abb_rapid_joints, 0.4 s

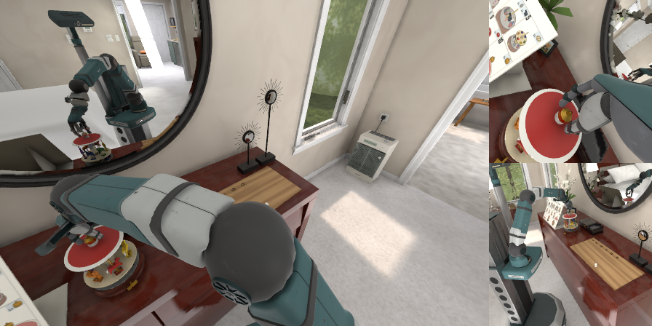R joints -67 26 80 37 0, 295 603 212, 0 0 -100, 39 92 0, 8, tips -1 30 125, 31 63 126, 6 45 69. Torso joints 489. Base. Camera 27 174 675, 80 0 -60, 0 -100 0
MoveAbsJ [-67.4,26.0,80.0,36.9,0.2], vmax, fine, tool0;
g_MoveTo 8.1;
Set_thumb [-1.4,30.5,124.7];
Set_index [30.9,62.7,125.7];
Set_middle [6.3,44.5,69.3];
Set_torso [489.4];
Set_base [0.0,0.0,0.0];

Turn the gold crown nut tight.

g_MoveTo 0.0;
Set_thumb [6.9,39.8,124.5];
Set_index [24.8,53.3,123.9];
Set_middle [6.3,44.5,68.5];
Set_base [0.3,0.1,0.0];
